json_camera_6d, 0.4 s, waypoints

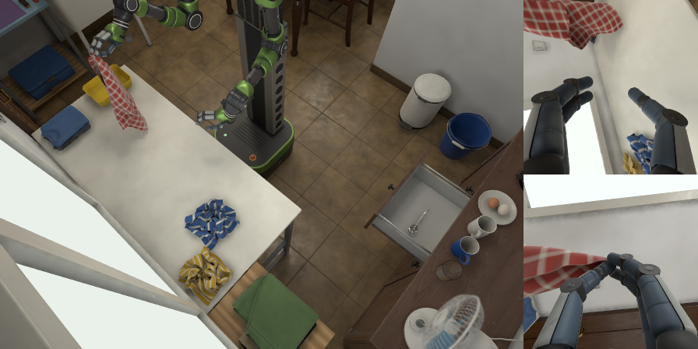R -635 -466 1366, -47 79 -39, -2 -45 -89, 0, tips 0 -3 145, 12 4 147, -12 3 146. L -260 -225 1592, -87 24 44, 50 36 79, 50, tips 0 34 146, 12 -33 147, -12 -33 146. Base. Camera 1827, -3 -42 -91
{"right": {"position": [-0.635, -0.466, 1.366], "rotation": [0.882, 0.413, -0.228, -0.019, -0.451, -0.892], "gripper": 0.000, "thumb": [0.000, -0.003, 0.145], "index": [0.012, 0.004, 0.147], "middle": [-0.012, 0.003, 0.146]}, "left": {"position": [-0.260, -0.225, 1.592], "rotation": [-0.032, -0.904, 0.426, 0.496, 0.356, 0.792], "gripper": 0.050, "thumb": [0.000, 0.034, 0.146], "index": [0.012, -0.033, 0.147], "middle": [-0.012, -0.033, 0.146]}, "base": [0.000, 0.000, 0.000]}

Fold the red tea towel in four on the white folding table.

{"right": {"position": [-0.635, -0.466, 1.366], "rotation": [0.883, 0.412, -0.225, -0.020, -0.445, -0.895], "gripper": 0.000, "thumb": [0.000, 0.023, 0.128], "index": [0.012, -0.018, 0.135], "middle": [-0.012, -0.017, 0.135]}, "left": {"position": [-0.259, -0.225, 1.592], "rotation": [-0.040, -0.905, 0.423, 0.495, 0.350, 0.795], "gripper": 0.050, "thumb": [0.000, 0.034, 0.146], "index": [0.012, -0.033, 0.147], "middle": [-0.012, -0.033, 0.146]}, "base": [0.000, -0.001, 0.000]}
